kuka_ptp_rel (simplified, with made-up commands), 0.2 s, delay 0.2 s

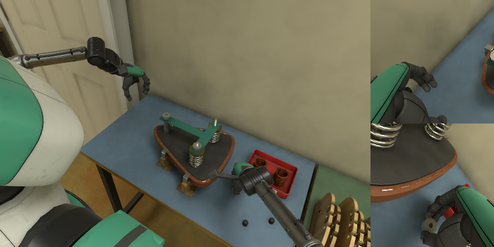R joints 107 73 -120 117 61 -37 35, 492 -248 831, -1 -1 -100, 92 39 -1, 19, tips 16 28 124, 24 61 126, 7 64 126, -10 40 62, -21 39 56. L joints 101 62 -85 112 70 -67 41, 543 194 998, 0 0 -100, -97 23 0, 50, tips 15 -14 124, 24 -79 126, 7 -79 125, -10 -40 66, -22 -39 60. Torso joints 226. Base. Camera 37 -315 1514, 63 37 -69, 53 -85 2

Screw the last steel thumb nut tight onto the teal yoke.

R: PTP_REL {A1 5.11, A2 -3.14, A3 1.46, A4 -0.03, A5 3.43, A6 -5.53, A7 3.70}
R: GRIP(4.1)
R: SET_thumb({thumb_x 0.0, thumb_y 1.0, thumb_z -0.5})
R: SET_middle({middle_x -0.2, middle_y -1.1, middle_z -0.9})
R: SET_ring({ring_x 0.1, ring_y 0.5, ring_z -1.2})
R: SET_little({little_x -0.3, little_y 0.2, little_z -1.4})
L: GRIP(50.0)
